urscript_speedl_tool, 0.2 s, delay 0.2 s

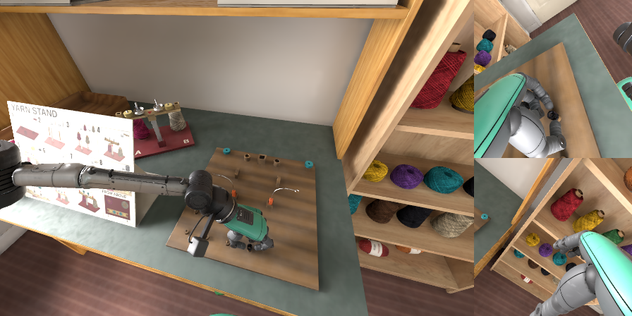R 428 74 139, -1 100 0, 21 0 98, 96, tips 15 -12 123, 21 106 124, 4 106 125, -13 107 122, -28 104 102. L 23 492 183, 0 100 -8, -100 0 10, 9, tips 17 -29 106, 18 -64 108, 6 -43 74, -10 -40 66, -22 -39 60. Base. Head 12 39. Camera 509, -1 70 72, 100 2 0

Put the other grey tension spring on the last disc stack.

speedl(in_tool([0.000, 0.000, 0.000, 0.00, 0.00, 0.00]), a=5) # right
rq_move(0) # right
set_thumb([0.000, 0.000, 0.000]) # right
set_index([0.000, 0.000, 0.000]) # right
set_middle([0.000, 0.000, 0.000]) # right
set_ring([0.000, 0.000, 0.000]) # right
set_little([0.000, 0.000, 0.000]) # right
speedl(in_tool([0.000, 0.000, 0.000, 0.00, 0.00, 0.00]), a=5) # left
rq_move(251) # left
set_thumb([0.000, 0.000, 0.000]) # left
set_index([-0.002, 0.015, 0.000]) # left
set_middle([0.000, 0.000, 0.000]) # left
set_ring([0.000, 0.000, 0.000]) # left
set_little([0.000, 0.000, 0.000]) # left
set_base([0.000, 0.000, 0.00])
set_head([0.00, 0.00])
